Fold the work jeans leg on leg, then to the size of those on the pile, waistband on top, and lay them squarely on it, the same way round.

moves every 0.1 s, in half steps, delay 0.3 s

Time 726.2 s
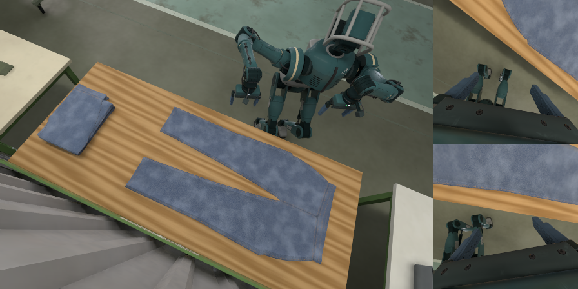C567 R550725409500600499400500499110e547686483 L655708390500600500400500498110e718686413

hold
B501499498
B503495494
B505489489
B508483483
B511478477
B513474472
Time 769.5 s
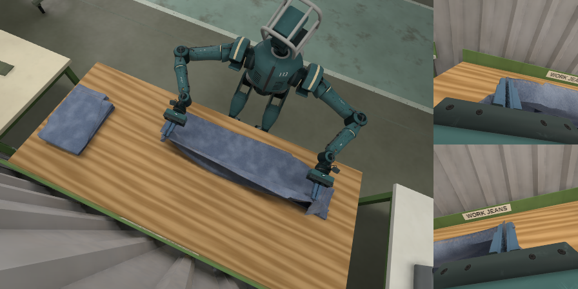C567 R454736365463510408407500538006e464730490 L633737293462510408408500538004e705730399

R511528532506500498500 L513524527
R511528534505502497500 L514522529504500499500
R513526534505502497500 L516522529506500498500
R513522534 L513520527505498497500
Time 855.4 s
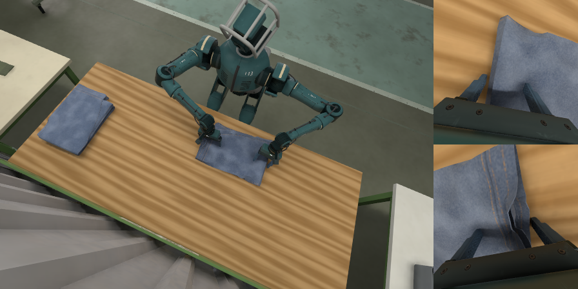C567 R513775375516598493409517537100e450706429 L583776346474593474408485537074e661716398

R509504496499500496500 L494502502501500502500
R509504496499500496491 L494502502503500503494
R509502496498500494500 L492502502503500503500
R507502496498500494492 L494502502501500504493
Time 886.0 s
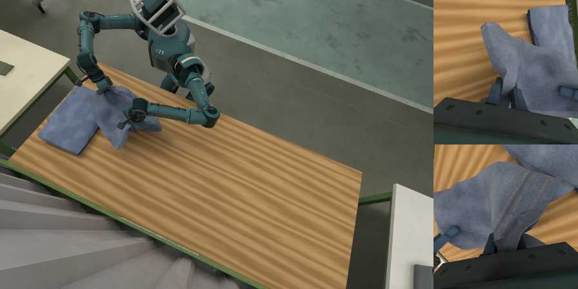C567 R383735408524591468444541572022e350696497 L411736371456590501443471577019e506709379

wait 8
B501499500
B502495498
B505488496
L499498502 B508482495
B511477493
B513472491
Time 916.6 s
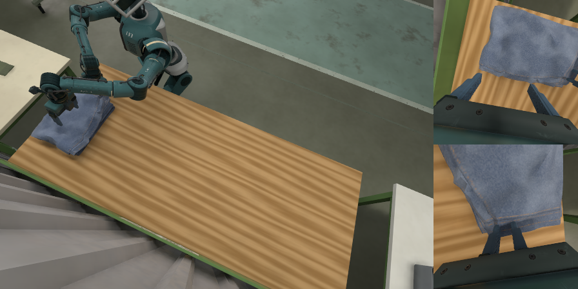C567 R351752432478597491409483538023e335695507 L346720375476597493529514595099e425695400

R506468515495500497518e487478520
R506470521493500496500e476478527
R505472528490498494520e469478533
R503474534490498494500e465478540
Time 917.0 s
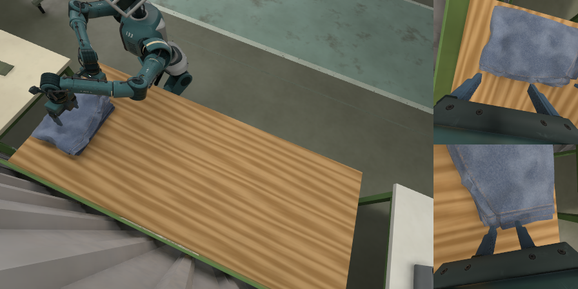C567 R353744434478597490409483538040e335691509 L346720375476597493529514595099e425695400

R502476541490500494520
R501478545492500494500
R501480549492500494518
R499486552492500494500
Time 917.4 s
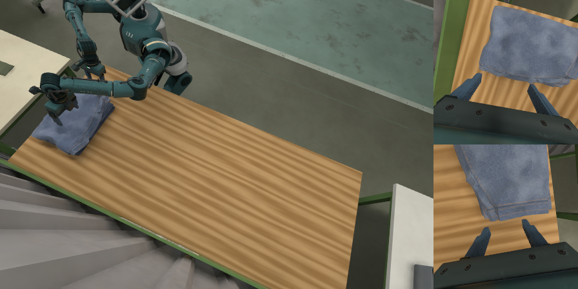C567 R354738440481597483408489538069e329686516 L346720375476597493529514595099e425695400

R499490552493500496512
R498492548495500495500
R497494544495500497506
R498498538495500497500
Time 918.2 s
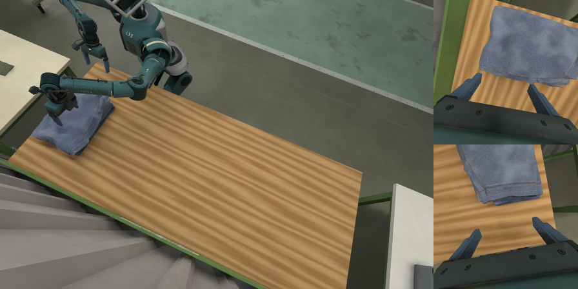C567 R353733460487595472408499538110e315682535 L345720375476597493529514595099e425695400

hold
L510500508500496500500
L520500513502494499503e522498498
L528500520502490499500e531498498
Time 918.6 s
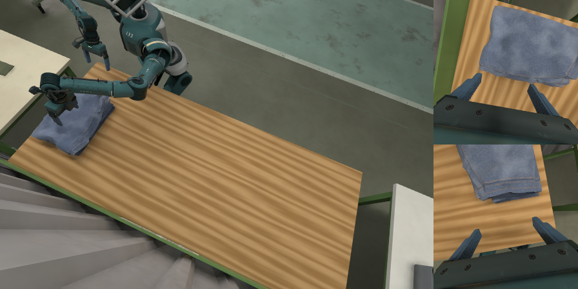C567 R353733462488595472408500538110e314681537 L346720375476597493529514595099e425695400

L533500524502488499500e539502498
L543500530504486499500
L550498534504482501500
L556500539504480501500
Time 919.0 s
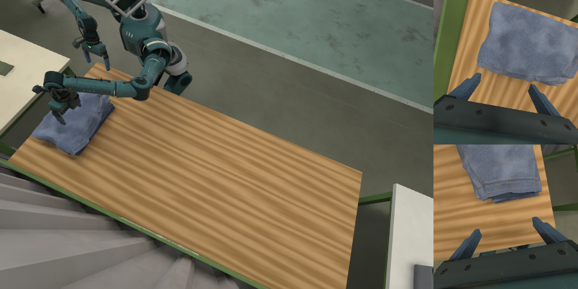C567 R353733462488595472408500538110e314681537 L349720377476597493525513596102e429695400

L558500541506480498503
L561500544506480498500
L564500545506478500503
L566500547506478500500
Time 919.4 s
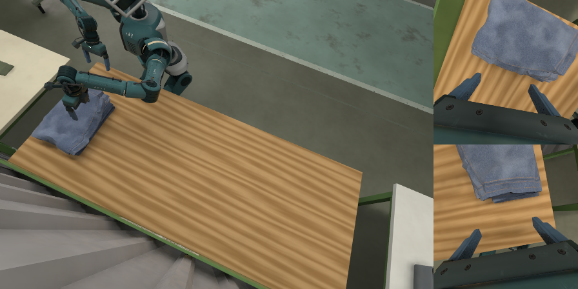C567 R353733462488595472408500538110e314681537 L359720385477597492513511599102e439697399

L566500547506478498500
L564500545506478498500
L559500543506478500503
L556500539506480498500
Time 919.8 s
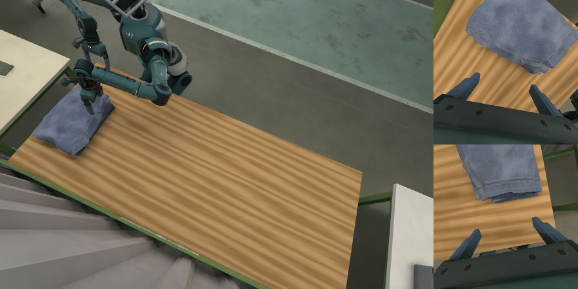C567 R353733462488595472408500538110e314681537 L373720394478597493497507600106e451702400

L551500536506482498500
L545500532504486499500
L539498529504488499500
L531500523504490499500
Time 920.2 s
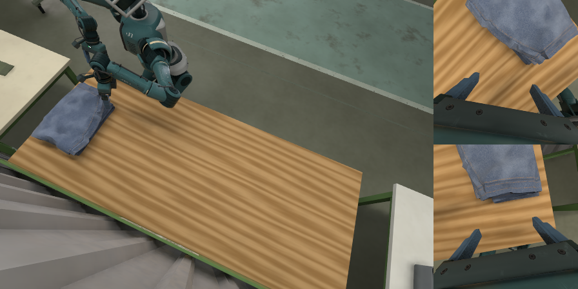C567 R353733462488595472408500538110e314681537 L386720404479598493481503598109e459708401

L523500517502492499500
L513500509502496499500
L505500503
hold
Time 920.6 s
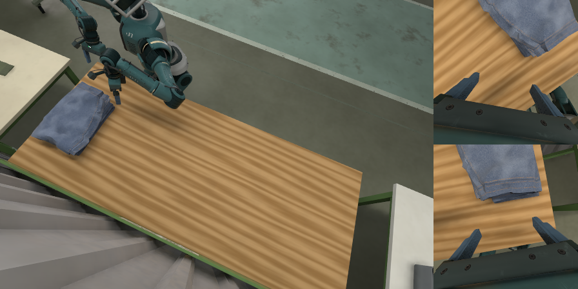C567 R353733462488595472408500538110e314681537 L394720410480598493471501596109e464711403

L500500500500500500500
hold
hold
hold
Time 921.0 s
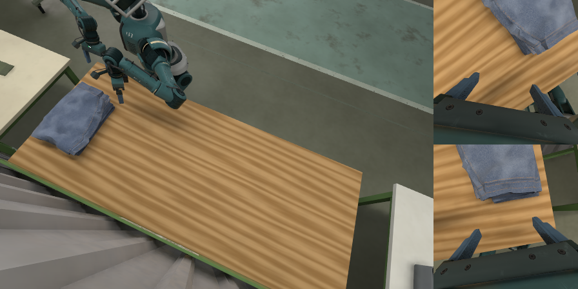C567 R353733462488595472408500538110e314681537 L396720411480598494470500595109e465712403

hold
hold
hold
hold
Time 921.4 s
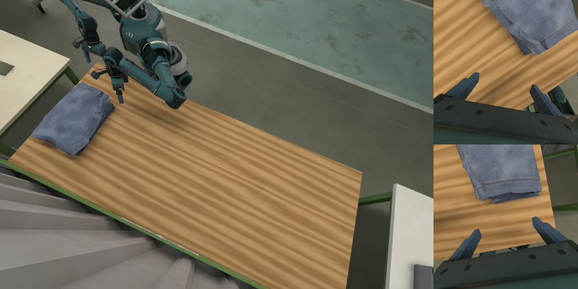C567 R353733462488595472408500538110e314681537 L396720411480598494470500595109e465712403

hold
hold
hold
hold
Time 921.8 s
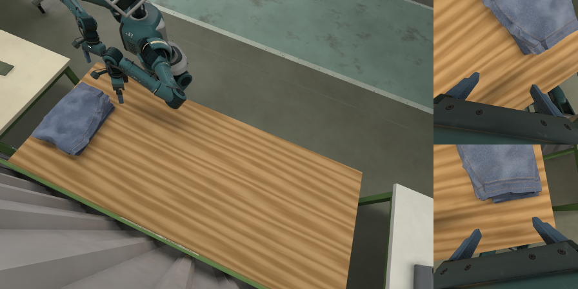C567 R353733462488595472408500538110e314681537 L396720411480598494470500595109e465712403

done
